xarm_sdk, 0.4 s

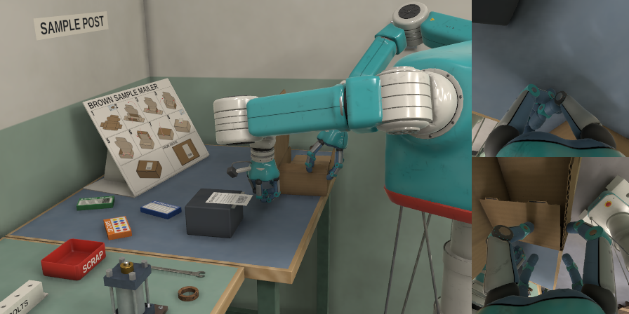R 432 -20 73, 23 28 -93, -95 26 -16, 65, tips 0 -41 123, 40 0 123, 0 38 123, -39 0 122. L 498 139 9, 4 -4 -100, 90 43 2, 0, tips 0 -25 78, -14 0 92, 0 1 107, -99 0 106. Base. Camera -409 1102 554, 69 -66 -30, -70 -71 -4
right.set_servo_cartesian([431.8, -20.5, 73.1, -170.5, 19.0, -102.3])
right.set_gripper_position(440)
right.move_thumb(0.0, -40.6, 122.7)
right.move_index(39.8, 0.0, 122.9)
right.move_middle(0.0, 38.1, 122.6)
right.move_ring(-38.6, 0.0, 122.5)
left.set_servo_cartesian([497.5, 139.2, 8.8, 178.7, 3.0, 115.1])
left.set_gripper_position(0)
left.move_thumb(0.0, -24.8, 77.8)
left.move_index(-13.9, 0.0, 91.9)
left.move_middle(0.0, 1.2, 107.4)
left.move_ring(-98.7, 0.0, 106.1)
base.move(0.0, 0.0, 0.0)

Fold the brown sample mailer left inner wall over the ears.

right.set_servo_cartesian([432.7, -16.7, 61.0, -170.7, 11.5, -103.1])
right.set_gripper_position(457)
right.move_thumb(0.0, -41.1, 122.8)
right.move_index(42.2, 0.0, 123.0)
right.move_middle(0.0, 40.0, 122.6)
right.move_ring(-40.6, 0.0, 123.5)
left.set_servo_cartesian([497.2, 139.4, 8.0, 178.7, 2.8, 114.8])
left.move_thumb(0.0, -23.4, 85.3)
left.move_index(-17.6, 0.0, 80.9)
left.move_middle(0.0, 12.4, 95.1)
left.move_ring(-100.5, 0.0, 104.1)
